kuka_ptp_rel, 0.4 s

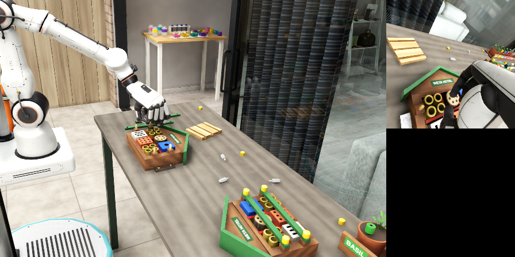R joints 15 -13 133 -44 36 48, 493 -161 103, 1 1 -100, 70 -71 0, 11, tips 24 44 155, 25 90 157, 9 62 101, -14 58 87, -30 55 80. Torso joints 453. Base. Camera 47 -1358 720, 42 79 -44, 89 -45 4

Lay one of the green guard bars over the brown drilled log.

PTP_REL {A1 0.77, A2 1.99, A3 -1.75, A4 0.48, A5 -0.68, A6 -0.62}
GRIP(20.2)
SET_thumb({thumb_x -0.9, thumb_y -7.6, thumb_z -0.1})
SET_index({index_x -0.7, index_y 8.7, index_z -0.2})
SET_middle({middle_x -1.0, middle_y 0.2, middle_z 0.4})
SET_ring({ring_x 0.1, ring_y -0.2, ring_z 3.0})
SET_little({little_x 0.6, little_y -0.2, little_z 1.6})
